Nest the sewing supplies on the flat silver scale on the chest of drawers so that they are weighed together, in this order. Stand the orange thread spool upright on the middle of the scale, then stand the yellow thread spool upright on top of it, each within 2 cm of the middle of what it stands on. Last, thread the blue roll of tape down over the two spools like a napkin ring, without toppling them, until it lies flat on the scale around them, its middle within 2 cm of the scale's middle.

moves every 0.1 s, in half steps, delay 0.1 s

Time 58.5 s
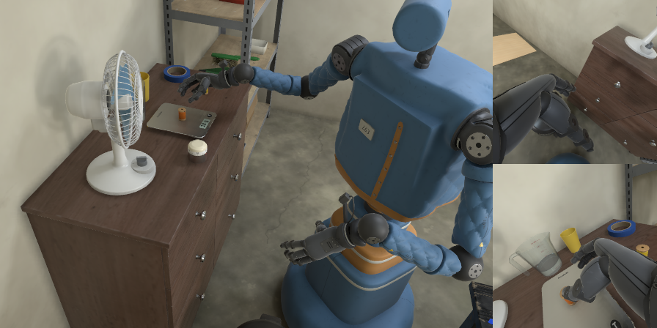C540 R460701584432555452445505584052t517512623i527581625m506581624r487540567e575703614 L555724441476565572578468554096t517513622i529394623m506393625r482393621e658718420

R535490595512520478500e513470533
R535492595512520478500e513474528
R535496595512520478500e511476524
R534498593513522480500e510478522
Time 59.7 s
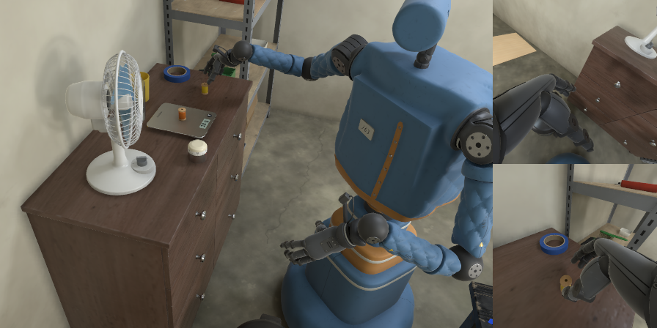C540 R476708629452587493484499599052t517512623i527581625m506581624r487540567e577690626 L555724441476565572578468554096t517513622i529394623m506393625r482393621e658718420

hold
R503496500500500500500
R503498500t500503500i500498500m500497500
R499508499t500505500i500495500m500495500
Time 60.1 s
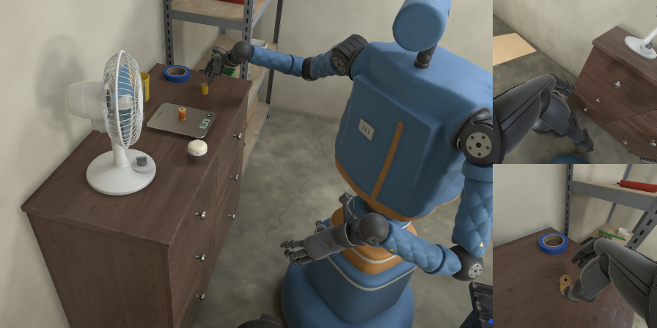C540 R476708629452587494485499599052t517512623i527581625m506581624r487540567e576690625 L555724441476565572578468554096t517513622i529394623m506393625r482393621e658718420

R494520497t500505500m500495500
R493528496t500505500i499494500m500495500
R491532498t500504500i499494500m500495500
R491530498t500504500i499494499m500495500
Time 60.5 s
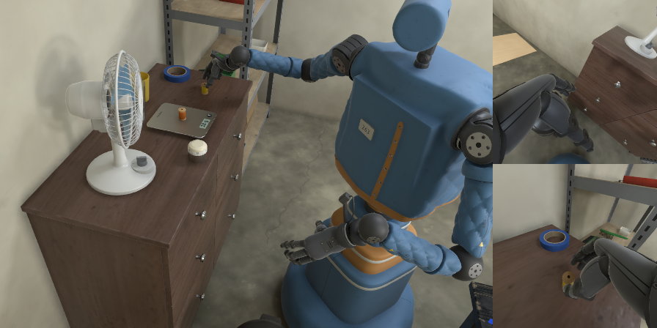C540 R474714628452588494485499599040t517518624i526575625m506574624r487540567e576692625 L555724441476565572578468554096t517513622i529394623m506393625r482393621e658718420

R494524497t500504500i499493499m500495500e494500497
R497516497t500504500i499494500m500495500
R499508499t500504500m500495500
R500502500t500504500i500496500m500495500
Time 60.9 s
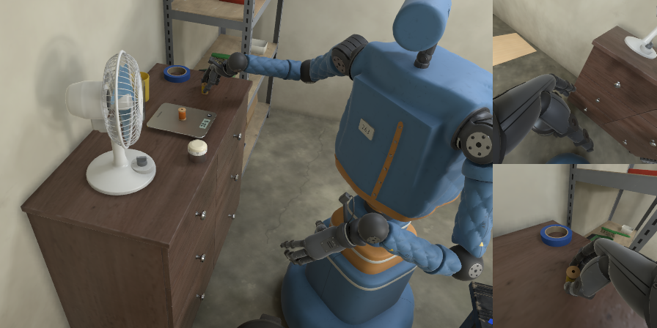C540 R473719628452587494485499599028t517522624i525567625m506568624r487540567e575692624 L555724441476565572578468554096t517513622i529394623m506393625r482393621e658717420

Rt500504500i499494500m500495500
Rt500505500m500495500
Rt500505500i500495500m500495500
Rt500505500i499494500m500495500
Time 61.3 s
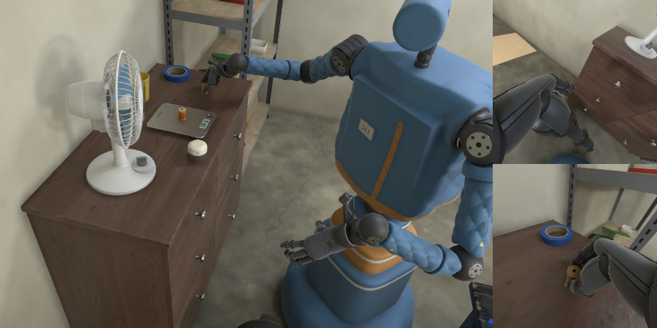C540 R472720628452587494485499599017t517527624i525561625m506562625r487540567e575693623 L555724441476565572578468554096t517513622i529394624m506393625r482393621e658717420

Rt500505500i499494500m500495500
Rt499500500i500498500m500495500
Rt500503499i500497499m500499499
Rt501508498i500495498m500498499r500500499
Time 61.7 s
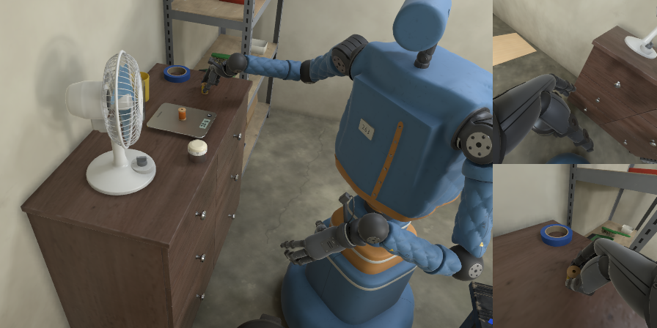C540 R472720628452587494485499599012t517529624i524558625m506557625r487540567e575693623 L555724441476565572578468554096t517513622i529394623m506393625r482393621e658717420

Rt501514497i499494498m500497498r500500497
Rt502516496i499493498m500495498
Rr500500497
Ri499492497m500494497r500500497
R501494499r500500497
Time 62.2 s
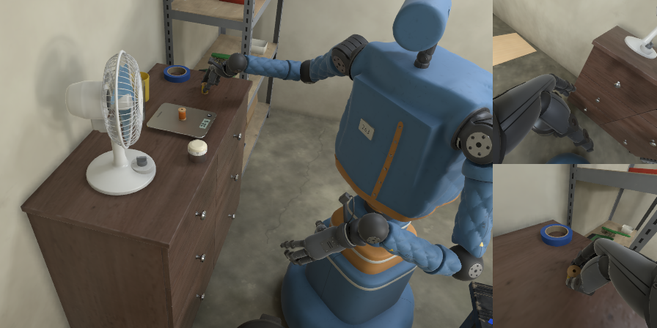C540 R472720628452588494485499599010t517531624i524557625m506557625r487540563e575693623 L555724441476565572578468554096t517513622i529394623m506393625r482393621e658717420

R501484496500498500500r500500497
R501472493500496500500
R499456489501494499500r500501497
R498442485501490499500
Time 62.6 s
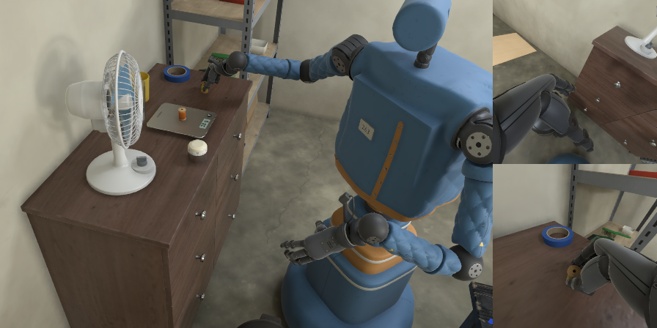C540 R472717627452588493483499599009t517531624i524557625m506557624r487540560e575692624 L555724441476565572578468554096t517513622i529394623m506393625r482393621e658717420

R495428473500488500500e478472512
R491422462500486500500r500501499
R486430444501486499500
R481446429501486499500
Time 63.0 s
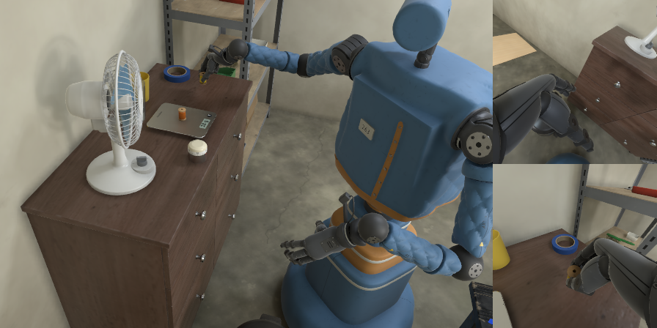C540 R471703622454588490475498597009t517531624i524557625m506557624r487541558e570687626 L555724441476565572578468554096t517513622i529394624m506393625r482393621e658717420

R479464419499486499500
R478478415499484499500e452466497
R478488412500484500500e452464494
R476494410500486500500e449464488
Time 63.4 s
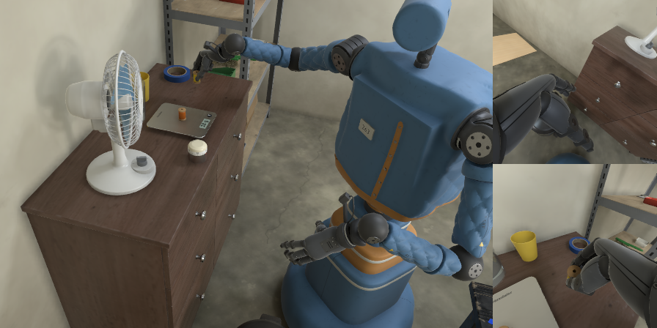C540 R465695604456589485464498593009t517531624i524557625m506557624r487542557e560680625 L555724441476565572578468554096t517513622i529394623m506393625r482393621e658718420

R476496410500486500500
R478498415499484499500
R481502420499484499500
R483508430500486500500
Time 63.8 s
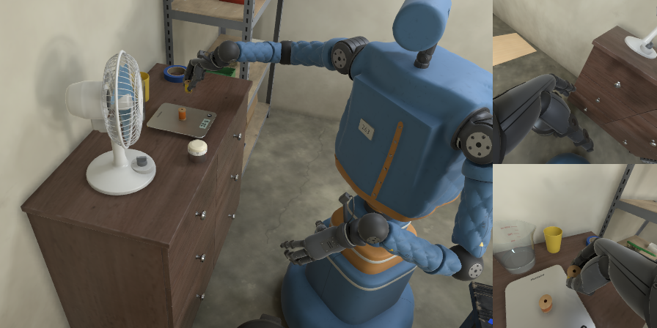C540 R460695585459589481454498589009t517531624i524557625m506557624r487542557e549673622 L555724441476565572578468554096t517513622i529394623m506393625r482393621e658717420

R488518448500488500500
R494524468500488500500
R498518485
R501508493
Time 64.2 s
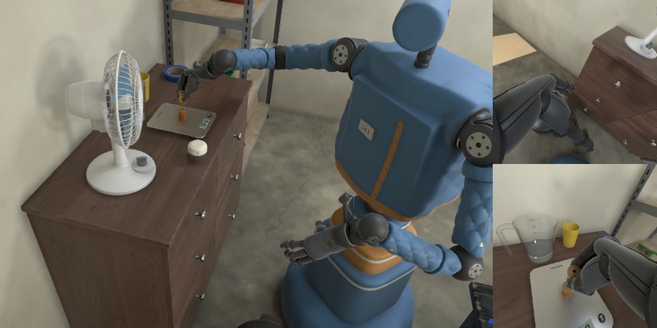C540 R456699573461589477446498584009t517531624i524556625m506557624r487542557e544676616 L555724441476565572578468554096t517513622i529394623m506393625r482393621e658717420

R501500499
hold
hold
hold
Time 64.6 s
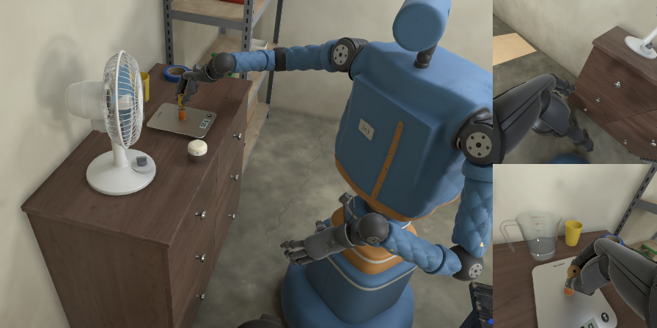C540 R456701572462589477445498584009t517531624i524556625m506557624r487542557e544677616 L555724441476565572578468554096t517513622i529394623m506393625r482393621e658717420

R503502500497500500500
R503510500496500502500
R503512500496500502500
R503508500496500502500
R503506500497500503500
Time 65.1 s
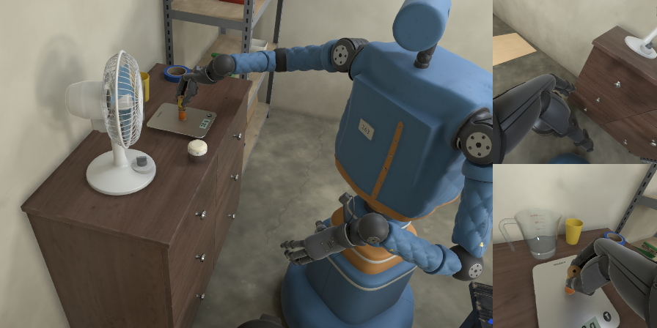C540 R456703572461589475445500584009t517531624i524557625m506557624r487542557e545678616 L555724441476565572578468554096t517513622i529394623m506393625r482393621e658717420

R503502500497500503500
hold
hold
R503498500t501511497i500495498m500496498r500501499
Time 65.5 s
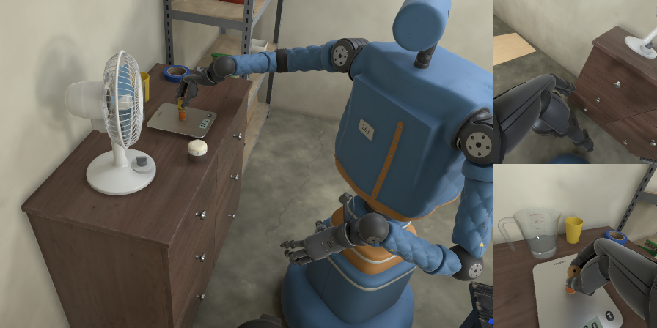C540 R456704573460587473445501584009t517531624i524556625m506557624r487542557e546679616 L555724441476565572578468554096t517513622i529394623m506393625r482393621e658717420

R503500500500498500500t500504499i500498499m500499499r500501500
Rt500499500i500501500m500501500r500499500
R503498500500498500500t500498500i500501500m500501500r500499501
R503498500500498500500t500498500i500502500m500502500
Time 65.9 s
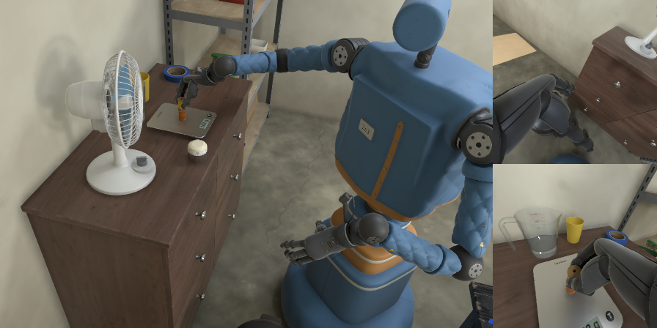C540 R456705572460587472445501583012t517530624i524558625m506558624r487542557e546679617 L555724441476565572578468554096t517513622i529394623m506393625r482393621e658717420

R503496500500498500500t500498500i500502500m500503500
R503496500500498500500t500495500i501507500m500507500r500500501
R503496500500496500500t500491500i501513500m500512500r500499505
Rt500487500i502517500m500516500r500499505
